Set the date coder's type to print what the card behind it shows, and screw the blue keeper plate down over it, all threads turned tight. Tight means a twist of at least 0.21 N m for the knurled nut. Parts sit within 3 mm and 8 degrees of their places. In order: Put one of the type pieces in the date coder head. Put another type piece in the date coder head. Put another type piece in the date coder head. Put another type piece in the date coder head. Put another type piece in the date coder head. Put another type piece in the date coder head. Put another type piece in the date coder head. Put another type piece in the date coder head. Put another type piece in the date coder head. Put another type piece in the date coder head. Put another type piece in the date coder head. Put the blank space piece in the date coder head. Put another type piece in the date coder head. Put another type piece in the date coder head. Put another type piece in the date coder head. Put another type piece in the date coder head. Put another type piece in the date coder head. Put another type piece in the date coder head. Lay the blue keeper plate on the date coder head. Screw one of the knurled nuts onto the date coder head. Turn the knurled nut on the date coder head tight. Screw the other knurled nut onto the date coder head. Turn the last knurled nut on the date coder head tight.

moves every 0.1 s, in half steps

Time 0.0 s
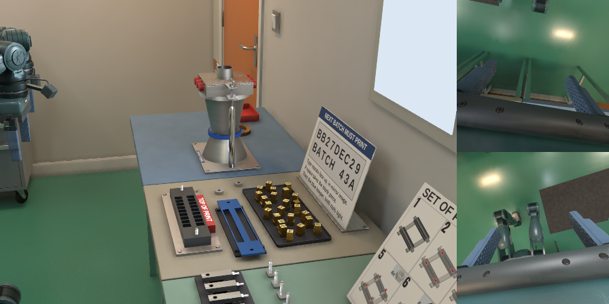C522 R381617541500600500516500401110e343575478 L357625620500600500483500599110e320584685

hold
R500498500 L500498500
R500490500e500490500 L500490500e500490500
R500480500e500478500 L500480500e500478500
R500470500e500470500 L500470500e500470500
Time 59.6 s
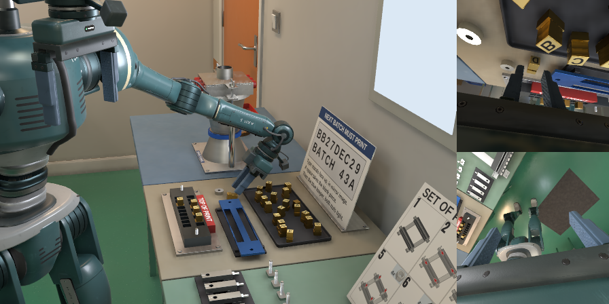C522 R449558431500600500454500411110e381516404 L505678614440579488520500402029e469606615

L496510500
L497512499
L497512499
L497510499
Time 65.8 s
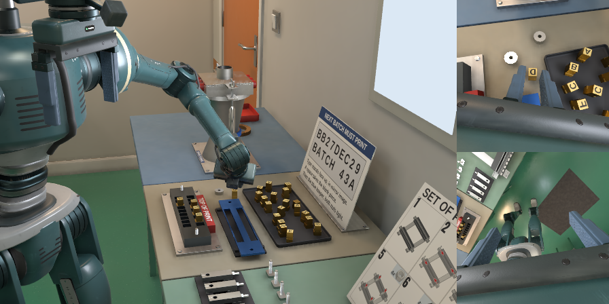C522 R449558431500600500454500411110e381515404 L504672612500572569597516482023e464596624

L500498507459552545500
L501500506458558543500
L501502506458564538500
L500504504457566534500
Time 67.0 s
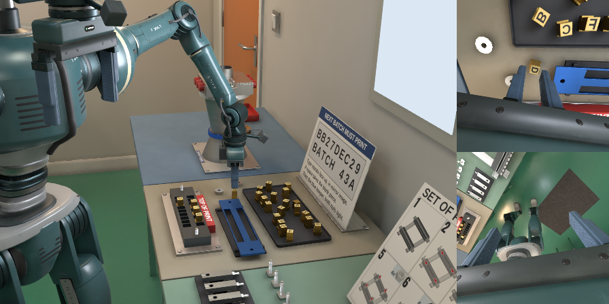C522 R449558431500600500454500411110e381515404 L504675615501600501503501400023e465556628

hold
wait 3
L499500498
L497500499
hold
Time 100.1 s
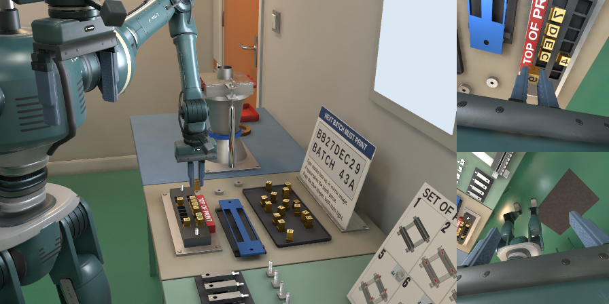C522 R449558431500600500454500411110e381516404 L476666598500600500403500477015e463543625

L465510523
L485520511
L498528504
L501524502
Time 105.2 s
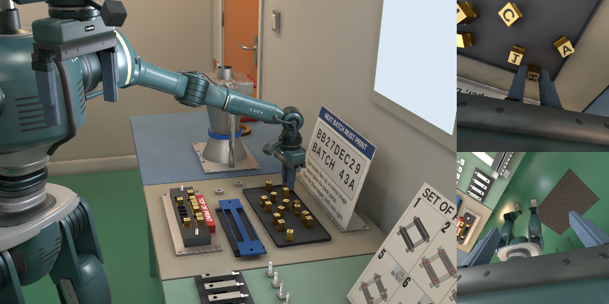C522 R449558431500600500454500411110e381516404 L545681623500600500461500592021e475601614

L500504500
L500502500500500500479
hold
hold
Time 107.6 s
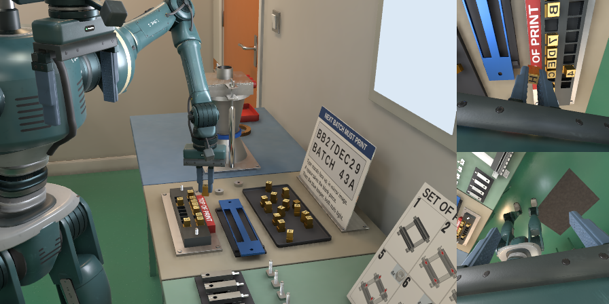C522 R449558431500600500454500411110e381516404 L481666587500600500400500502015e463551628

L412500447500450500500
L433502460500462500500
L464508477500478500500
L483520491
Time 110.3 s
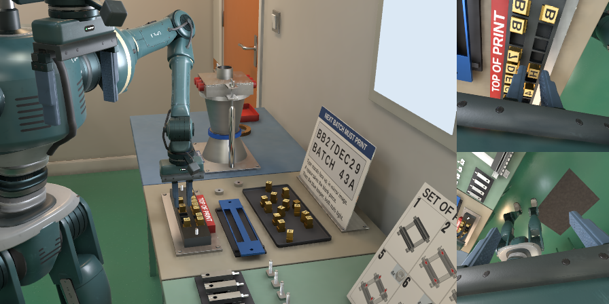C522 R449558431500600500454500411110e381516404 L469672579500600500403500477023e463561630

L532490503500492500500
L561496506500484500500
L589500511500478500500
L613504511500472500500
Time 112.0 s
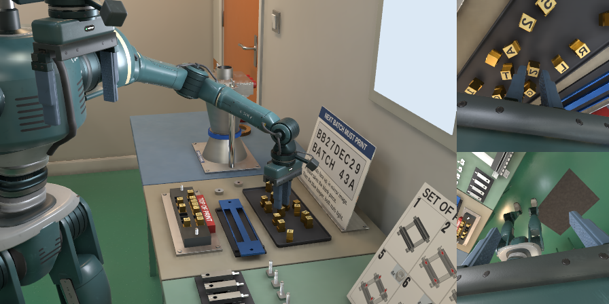C522 R449558431500600500454500411110e381516404 L537676585500600500431500427023e473596618

L500500500
L499506498
L499512498
L499518498
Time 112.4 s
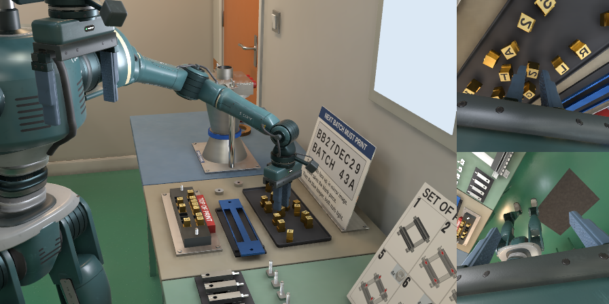C522 R449558431500600500454500411110e381516404 L537678585500600500431500427023e473596617

L500522500
L500518500
L500512500
hold
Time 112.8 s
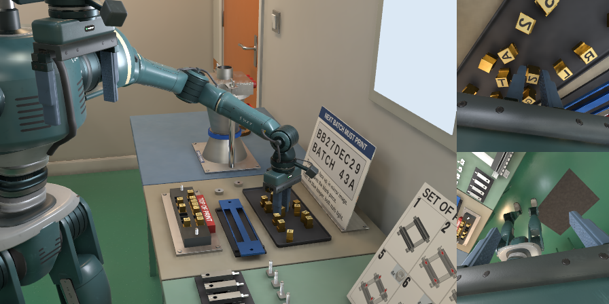C522 R449558431500600500454500411110e381516404 L537681585500600500431500427023e474598616

L500502500500500500477
hold
hold
hold
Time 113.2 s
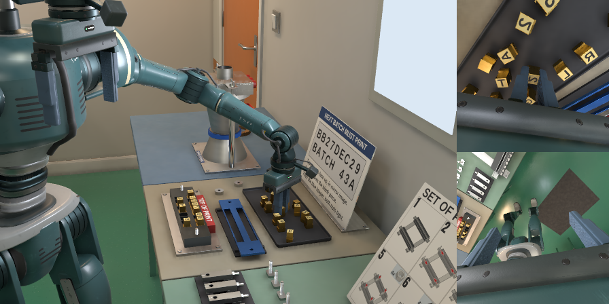C522 R449558431500600500454500411110e381516404 L537681585500600500431500427015e474598616

L500496500
L500482500
L500466500
L500446500
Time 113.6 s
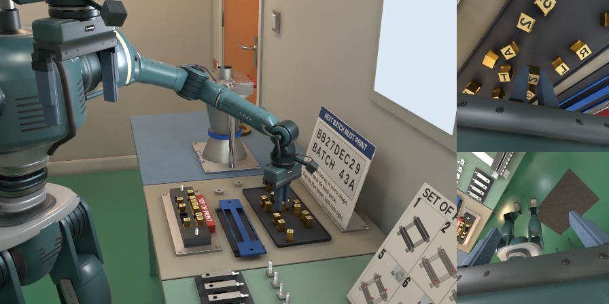C522 R449558431500600500454500411110e381516404 L536678585500600500431500427015e473596617

L500432500500498500500
L489446502501490502500
L476470502501474502500
L457488506500450500500
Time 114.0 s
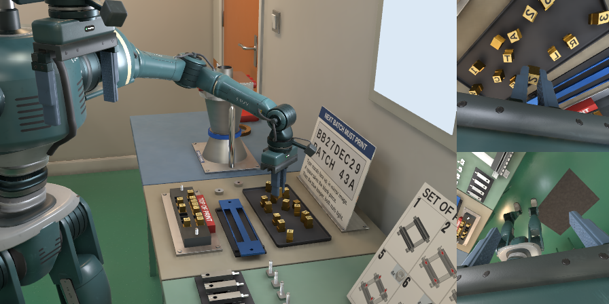C522 R449558431500600500454500411110e381516404 L534667586500600500439500421015e472589622

L439496510500428500500
L422500513500408500500
L413500514500396500500
L407500515500390500500
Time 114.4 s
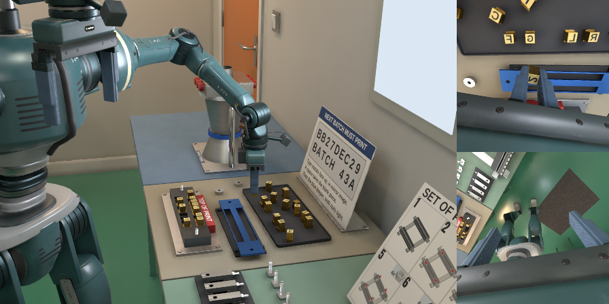C522 R449558431500600500454500411110e381516404 L515666589500600500511500401015e466574629

L410500516500390500500
L410500516498392501500
L411500515498394501500
L412500516500394500500e483446498
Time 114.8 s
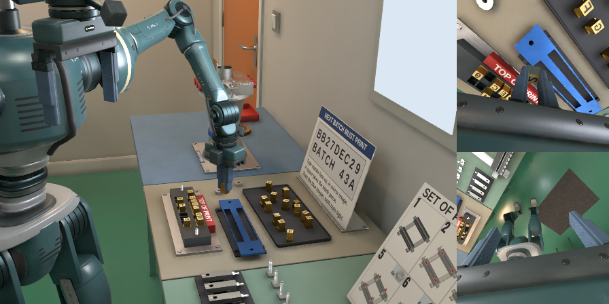C522 R449558431500600500454500411110e381516404 L495666592500600500580500440015e463555629

L414500515500396500500e470464508
L417500513500400500500e467478510
L424502512500408500500
L443504510501430502500
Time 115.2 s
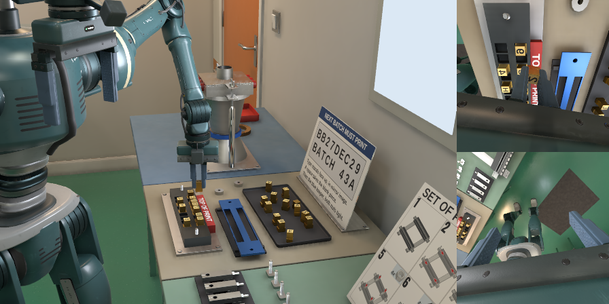C522 R449558431500600500454500411110e381516404 L478666595501600500600499507015e457549631

L462508506501452502500
L481518504500474500500
L494526501e500528507
L500526500e500532507
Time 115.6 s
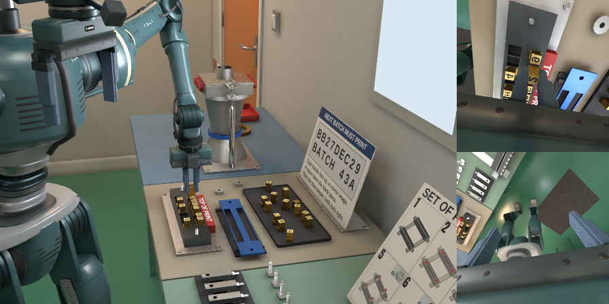C522 R449558431500600500454500411110e381516404 L474671596500600500597500523015e456551632

L500518500e499524505
L500510500
hold
hold
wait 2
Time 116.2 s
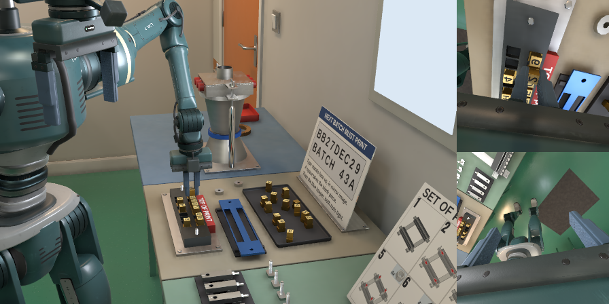C522 R449558431500600500454500411110e381515403 L474673596500600500597500523015e456554633

L497500499
L497504499
L497508499e497514502
L500508500e495514503
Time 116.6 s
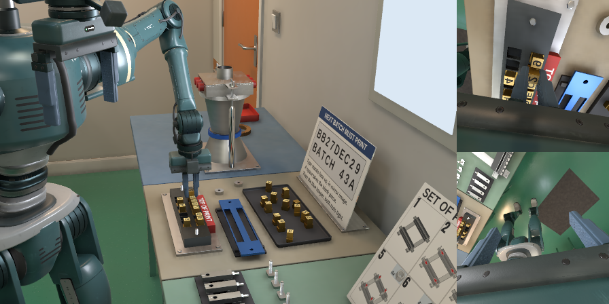C522 R449558431500600500454500411110e381515403 L474674595500600500597500523015e455556633

L501510502e496510505
L500510500e499512503
L502510499e501512502
L502510499500500500510e503508501
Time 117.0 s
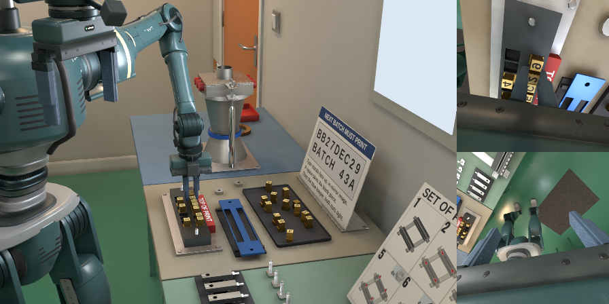C522 R449558431500600500454500411110e381515404 L474676595500600500597500523015e455558634

L500504500500500500508e502504499
L500500500e498500501
hold
hold
hold
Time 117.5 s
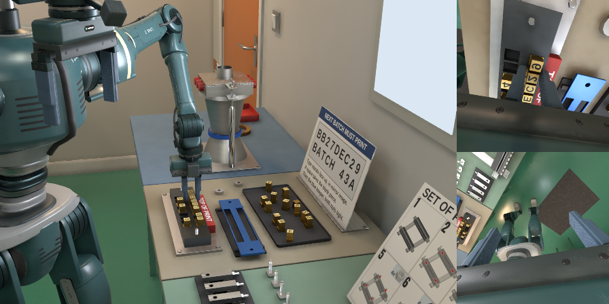C522 R449558431500600500454500411110e381516404 L474676595500600500597500523023e455559634

L500494500
L500484500
L500476500
L503474501
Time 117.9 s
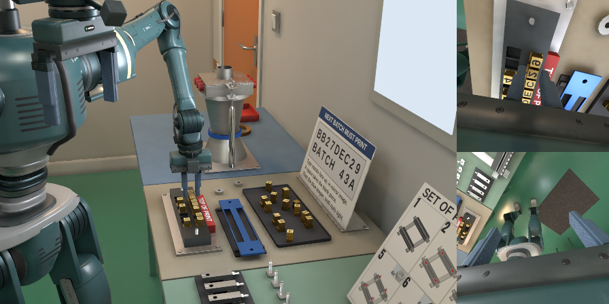C522 R449558431500600500454500411110e381516404 L474672596500600500597500523023e454557634

L514480501500508500500
L531490501500516500500
L561496502500532500500
L592500502499546503500
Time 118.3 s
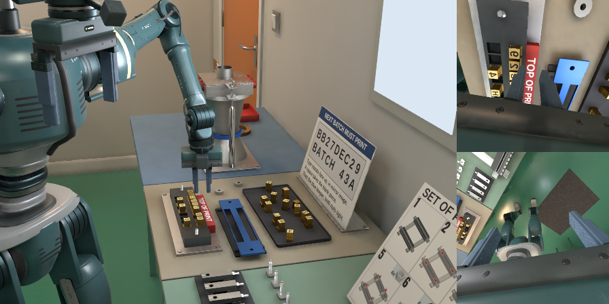C522 R449558431500600500454500411110e381516404 L484670596500600500600500505023e454556634

L615504503501558502500
L631506503500566500500
L634508503500570500500
L634512503499570498500
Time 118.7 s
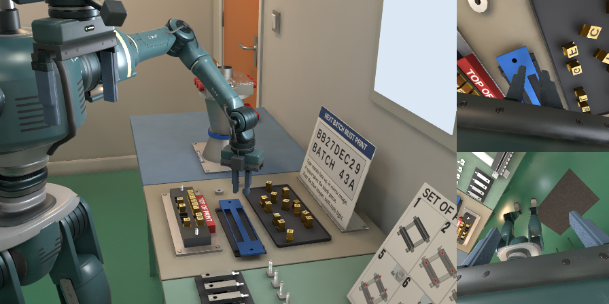C522 R449558431500600500454500411110e381516404 L513672596499600500590501457023e463568631

L634514503499570498500
L634514503500570500500
L620514504502562499500e561562442
L604512504501554497500
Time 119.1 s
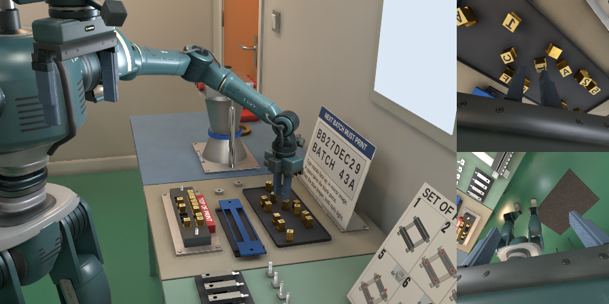C522 R449558431500600500454500411110e381516404 L541675597499600499559500420023e476584620

L572508504501538497500
L541506504502524499500
L520502502
L505502501501504497500
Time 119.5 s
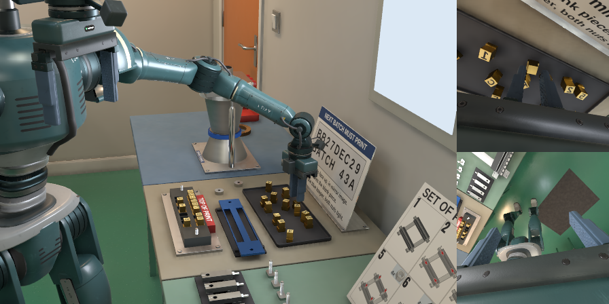C522 R449558431500600500454500411110e381516404 L549676597499600499546500411023e482590612

hold
L501500502502500499500
L501500502
hold
hold
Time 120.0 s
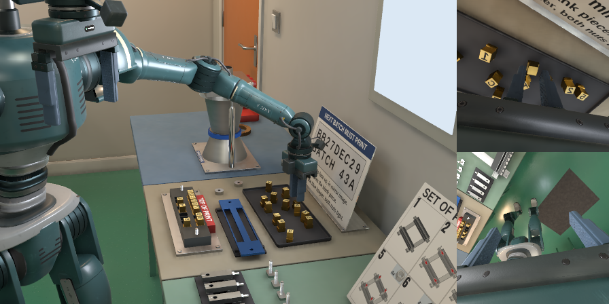C522 R449558431500600500454500411110e381516404 L549676597500600500546500411023e482589612

hold
L500516500
L498530501
L497526499
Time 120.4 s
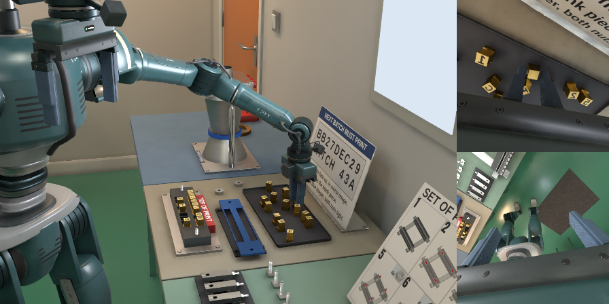C522 R449558431500600500454500411110e381516404 L548680597500600500546500411023e482591611

L500514500
L502506499
L500502500500500500477
L500500500
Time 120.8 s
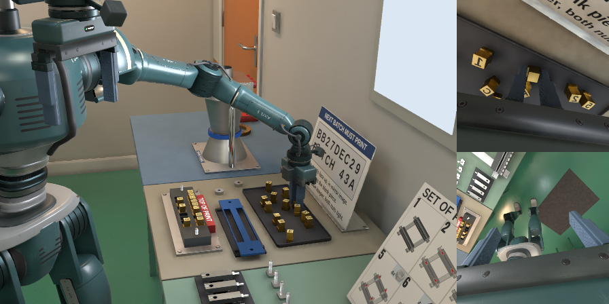C522 R449558431500600500454500411110e381516404 L549681597500600500546500411016e483592610

L500500500
hold
L500498500
L500484500
L500466500
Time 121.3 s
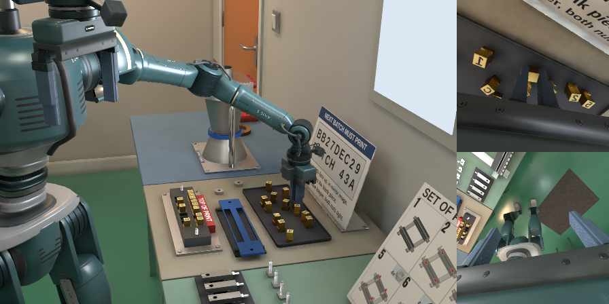C522 R449558431500600500454500411110e381516404 L549680597500600500546500411015e482591611

L500444500
L495432499500504500500
L477446497500514500500
L454470492500530500500
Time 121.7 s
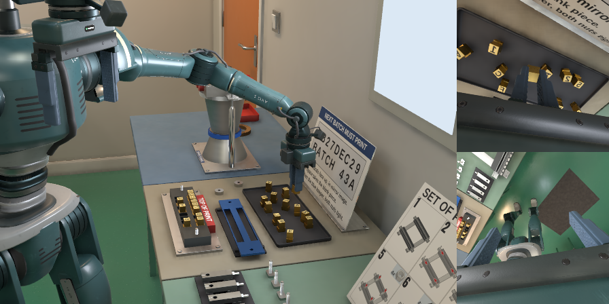C522 R449558431500600500454500411110e381516404 L547668597500600500542500409015e479585617

L421488488498550501500
L396498484498566501500
L377500479501578502500
L369500477501584502500
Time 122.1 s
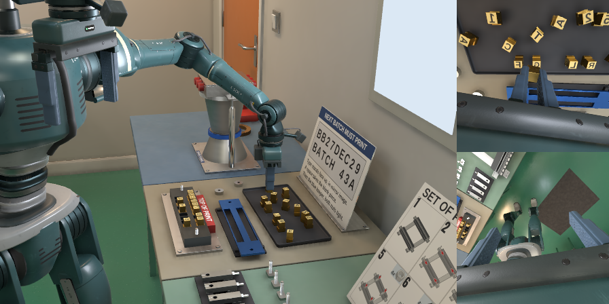C522 R449558431500600500454500411110e381516404 L525666594501600501496501400015e468574627

L366502476499588503500
L365502479499586503500
L365502479498586501500
L369500477498586501500
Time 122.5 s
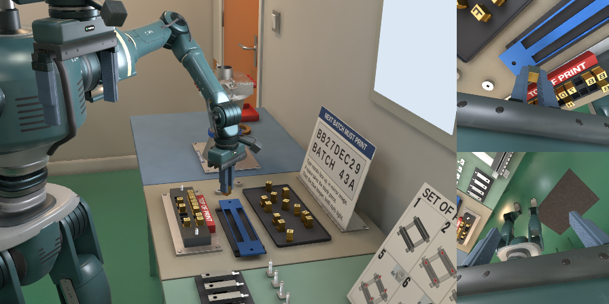C522 R449558431500600500454500411110e382516404 L495666589500600500434500424015e458562633

L377500479501580502500
L388502482501572502500
L417506484498554501500
L443510489498536501500
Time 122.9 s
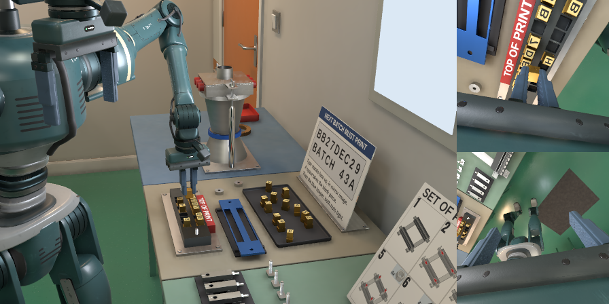C522 R449558431500600500454500411110e381516404 L471666585500600500405500469015e455556633

L469520495501520502500
L492528498
L501524502500500500500
L501516502
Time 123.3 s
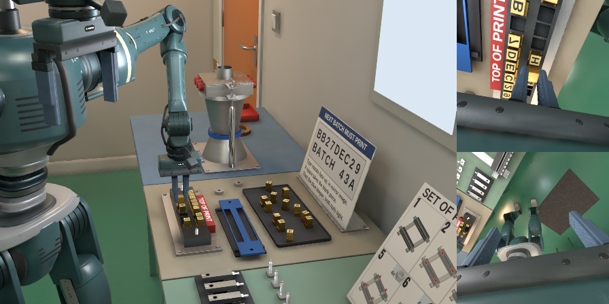C522 R449558431500600500454500411110e381516404 L468671584500600500403500477015e457560633

L500508500
hold
hold
L500500500
L500504500
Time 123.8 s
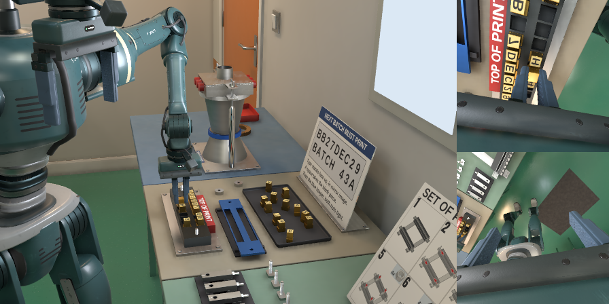C522 R449558431500600500454500411110e381516404 L467672584500600500403500477015e458561633

L500510500
L500512500
L502510499
L502510499
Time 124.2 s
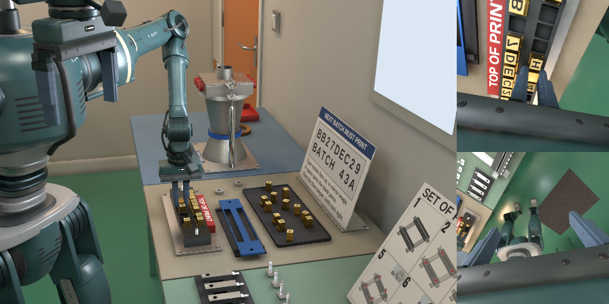C522 R449558431500600500454500411110e381516404 L468675584500600500403500477015e459563632

L502510499500500500510
L501508502500500500508
hold
hold
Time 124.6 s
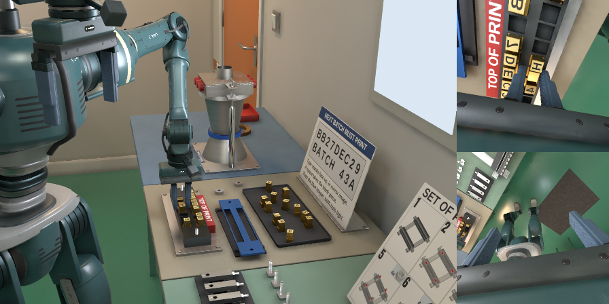C522 R449558431500600500454500411110e381516404 L468676584500600500403500477023e460564632

hold
hold
L500492500
L500484500
L502476499
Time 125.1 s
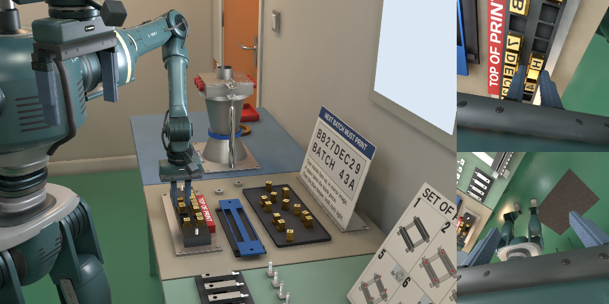C522 R449558431500600500454500411110e381516404 L468674584500600500403500477023e459562632

L502474499
L506480503500502500500
L518490508500504500500
L544496516500510500500
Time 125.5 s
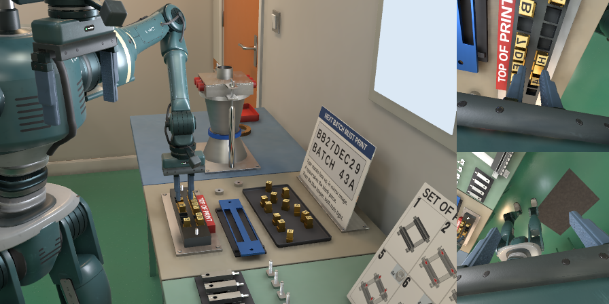C522 R449558431500600500454500411110e381516404 L471670585500600500402500480023e457559633

L571500526500518500500
L596504534500524500500e503514501
L616506541500528500500
L626508545498530501500
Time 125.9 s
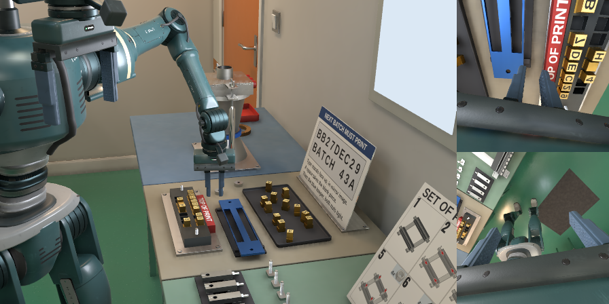C522 R449558431500600500454500411110e381515404 L494671593500600500400500498023e458561633

L624512546500532500500
L626514545500532500500
L625514543500530500500
L611514540500528500500
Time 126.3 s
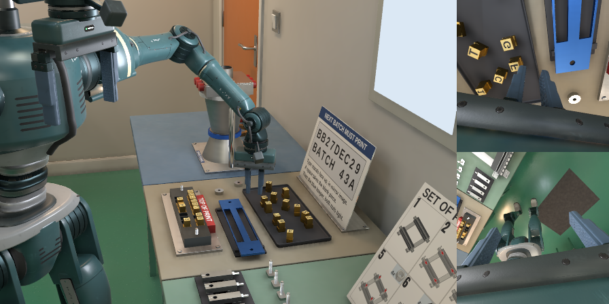C522 R449558431500600500454500411110e381515404 L521674603499600499402499521023e466572629

L589510534502524499500
L560508523501516497500
L531504514501508497500
L514502508502504499500
